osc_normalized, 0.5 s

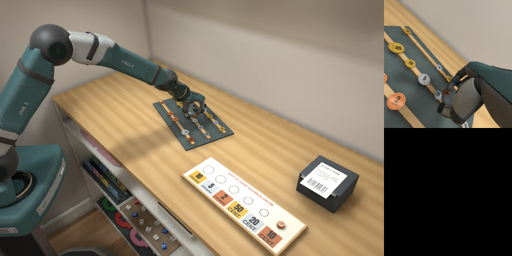R 581 381 41, 0 0 -100, 82 57 0, 5, tips 18 32 106, 18 60 108, 7 45 63. Camera 605 -563 694, -3 80 -60, 100 0 -6

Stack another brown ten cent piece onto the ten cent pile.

[0.298, -0.662, 0.001, 0.006, 0.002, -0.290, 1.00, 0.000, 0.000, 0.000, 0.000, 0.000, 0.000, 0.000, 0.000, 0.000]
